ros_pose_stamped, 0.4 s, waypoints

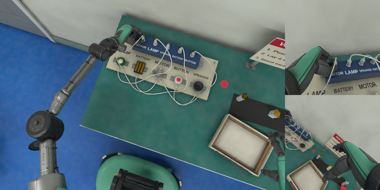R 438 -313 295, 34 6 -94, 93 16 34, 96, tips 15 -12 123, 21 106 124, 4 106 125, -13 107 122, -28 104 102. L 765 195 63, 25 -63 -74, -97 -16 -18, 0, tips 18 -38 124, 18 -59 126, 6 -45 64, -10 -43 57, -22 -41 51. Base. Camera 366 49 994, 17 7 -98, 31 -95 -1
right_pose: {position: {x: 0.4376, y: -0.3127, z: 0.2953}, orientation: {x: 0.633, y: 0.754, z: 0.133, w: 0.112}}
right_gripper: {position: 0.0960}
right_thumb: {thumb_x: 0.0149, thumb_y: -0.0121, thumb_z: 0.1231}
right_index: {index_x: 0.0211, index_y: 0.1057, index_z: 0.1242}
right_middle: {middle_x: 0.0040, middle_y: 0.1063, middle_z: 0.1253}
right_ring: {ring_x: -0.0125, ring_y: 0.1067, ring_z: 0.1216}
right_little: {little_x: -0.0281, little_y: 0.1044, little_z: 0.1022}
left_pose: {position: {x: 0.7646, y: 0.1952, z: 0.0631}, orientation: {x: 0.690, y: -0.627, z: 0.324, w: 0.161}}
left_gripper: {position: 0.0000}
left_thumb: {thumb_x: 0.0183, thumb_y: -0.0379, thumb_z: 0.1235}
left_index: {index_x: 0.0178, index_y: -0.0588, index_z: 0.1256}
left_middle: {middle_x: 0.0064, middle_y: -0.0453, middle_z: 0.0637}
left_ring: {ring_x: -0.0097, ring_y: -0.0427, ring_z: 0.0566}
left_little: {little_x: -0.0222, little_y: -0.0412, little_z: 0.0510}
base: {forward: 0.0000, left: 0.0000, turn_left: 0.000}

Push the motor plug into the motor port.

right_pose: {position: {x: 0.4373, y: -0.3127, z: 0.2949}, orientation: {x: 0.633, y: 0.754, z: 0.133, w: 0.112}}
right_index: {index_x: 0.0211, index_y: 0.1056, index_z: 0.1243}
right_ring: {ring_x: -0.0126, ring_y: 0.1067, ring_z: 0.1216}
left_pose: {position: {x: 0.7638, y: 0.1985, z: 0.0668}, orientation: {x: 0.690, y: -0.627, z: 0.325, w: 0.161}}
left_gripper: {position: 0.0169}
left_thumb: {thumb_x: 0.0144, thumb_y: -0.0244, thumb_z: 0.1244}
left_index: {index_x: 0.0148, index_y: -0.0686, index_z: 0.1251}
left_middle: {middle_x: 0.0062, middle_y: -0.0428, middle_z: 0.0730}
left_ring: {ring_x: -0.0096, ring_y: -0.0406, ring_z: 0.0631}
left_little: {little_x: -0.0212, little_y: -0.0397, little_z: 0.0577}
base: {forward: 0.0000, left: -0.0001, turn_left: 0.000}
